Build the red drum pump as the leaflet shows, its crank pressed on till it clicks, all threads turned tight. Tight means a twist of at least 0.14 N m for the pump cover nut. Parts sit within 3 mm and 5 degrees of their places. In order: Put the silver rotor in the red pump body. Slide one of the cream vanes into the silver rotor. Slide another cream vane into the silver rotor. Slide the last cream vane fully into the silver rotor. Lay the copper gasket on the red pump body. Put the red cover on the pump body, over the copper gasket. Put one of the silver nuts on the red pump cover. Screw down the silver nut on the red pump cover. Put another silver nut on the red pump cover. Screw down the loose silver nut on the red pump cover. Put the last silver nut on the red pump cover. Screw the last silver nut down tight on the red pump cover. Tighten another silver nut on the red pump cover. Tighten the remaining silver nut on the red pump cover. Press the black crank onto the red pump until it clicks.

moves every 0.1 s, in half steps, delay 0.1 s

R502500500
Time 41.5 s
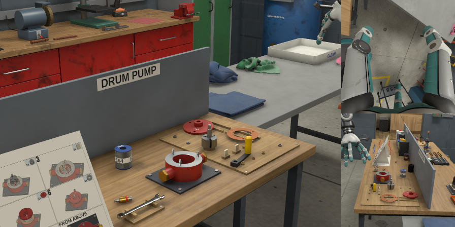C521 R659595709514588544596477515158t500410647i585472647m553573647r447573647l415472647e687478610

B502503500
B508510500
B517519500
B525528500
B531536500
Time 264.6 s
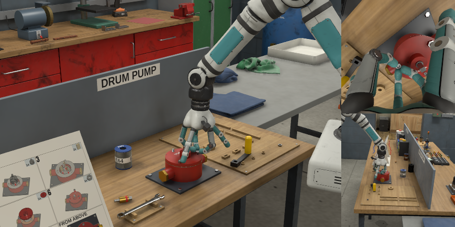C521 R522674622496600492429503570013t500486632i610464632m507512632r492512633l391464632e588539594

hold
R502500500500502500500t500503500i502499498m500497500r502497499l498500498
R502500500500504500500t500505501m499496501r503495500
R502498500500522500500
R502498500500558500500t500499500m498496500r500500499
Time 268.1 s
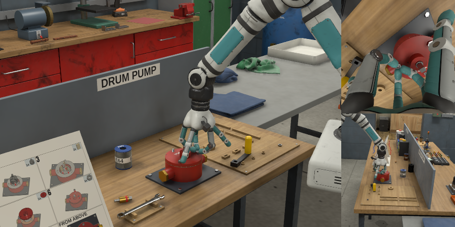C521 R522674622496600492430503571009t500488633i608465633m507511633r492510633l387464629e588539593

R504500500500572500500t500502498m499498498r501498498l501500501
R502502500500590500500t500504496i502499498m498497496r502497496l504501504
R502502498500594500500i500500499l506502505
R502500498500594500500i499500500
R502500500500592500500i499500501m497497497l504501503
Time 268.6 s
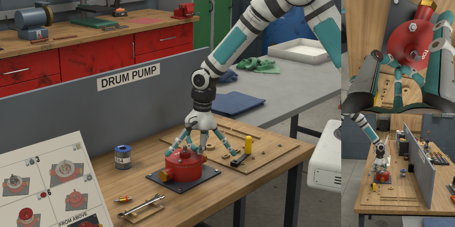C521 R522674622492600497494503600009t500488633i607465635m508510633r493510633l391465633e589538592

R502500500500590500500t500504496i499500500m496496496l506502505
R502500500500588500500
R502500500500566500500t500506496i499501501r503496497l506502504
R502498500500530502500t500506495i494502504m495495495l505501503
Rt500507495r503495496l505501503
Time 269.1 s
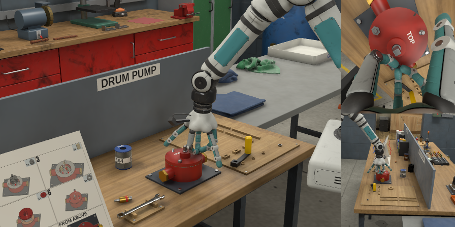C521 R522674622492600503562503579009t500488633i605466636m508510633r493510632l399467639e589537590

R502498500500500500500t500506495m495496495r503496497l507502504
Rt500505496i494502504m495497496r502497498
Ri494502504l506502503
Rt500502498i498501501m498498498r501498499l501500500
R502500500500498500500t500500501i503499498m500499500r501500500l496499498
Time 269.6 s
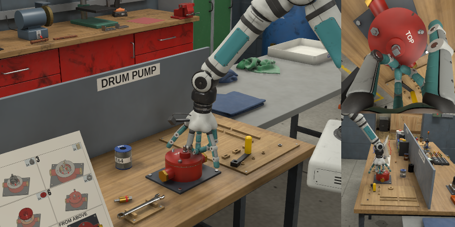C521 R522674622492600503562503578009t500488633i595469643m507510633r493510633l407470643e590537590

R502500500500478500500t500499500m501500500r500501500
R502500500500444500500m501501500r499501500
R502500502500420500500t500498500m501501500
R502498502500412500500m501501500r499501500
R502498502500410500500r499501500
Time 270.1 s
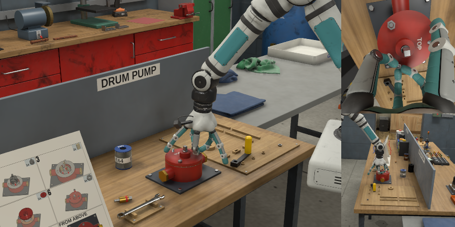C521 R522674622492600499521502598011t500487633i598468641m508511633r492511633l403468641e589537591

R502498502498408500500r500501500
R502498500498406500500i505498497l495498497
R502498500500406502500i509497493l490497493
R502500500500418502500i510497493l489496492
R502500502500452500500i504499496l491497493
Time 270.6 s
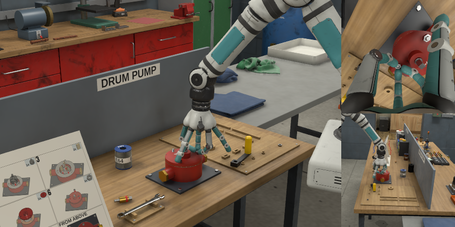C521 R522674622495600493439503579013t500486633i605466636m509512633r492512633l396466637e588538593

R502498502i504499497l494498495
Rm501499500l497499497
hold
Rt500503500i506498494m499497500r501498500l498499498
R502498500500504500500t500506500m498495500r503496500l497499497
